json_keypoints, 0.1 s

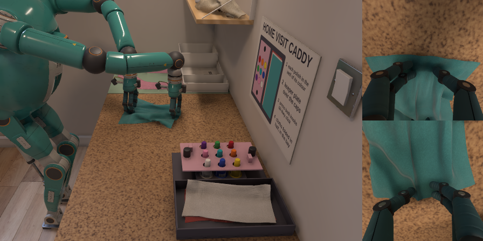R 653 -183 797, 1 2 -100, 25 97 3, 30, tips 0 -24 145, 12 22 147, -12 26 147. L 468 -137 797, 0 -1 -100, 25 97 -1, 36, tips 0 29 145, 12 -28 146, -12 -20 146. Base. Camera 605 -1259 1411, 6 85 -52, 100 -5 3
{"right": {"points": [652.3, -185.6, 917.2, 647.0, -206.9, 796.6, 659.5, -158.4, 797.9], "thumb": [0.0, -23.5, 145.3], "index": [11.5, 21.7, 146.8], "middle": [-11.5, 25.8, 147.0]}, "left": {"points": [467.7, -135.9, 917.1, 475.1, -110.2, 796.8, 460.9, -164.5, 797.4], "thumb": [0.0, 29.1, 145.3], "index": [11.5, -27.9, 146.5], "middle": [-11.5, -20.4, 146.4]}, "base": [0.0, 0.0, 0.000]}

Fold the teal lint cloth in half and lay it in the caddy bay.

{"right": {"points": [652.3, -187.0, 914.2, 648.6, -200.1, 793.9, 656.7, -168.9, 794.5], "thumb": [0.0, -18.5, 145.4], "index": [11.5, 16.7, 146.8], "middle": [-11.5, 24.7, 147.1]}, "left": {"points": [467.9, -135.4, 914.6, 475.1, -110.5, 794.4, 461.4, -162.6, 794.8], "index": [11.5, -27.3, 147.0], "middle": [-11.5, -15.9, 146.4]}}
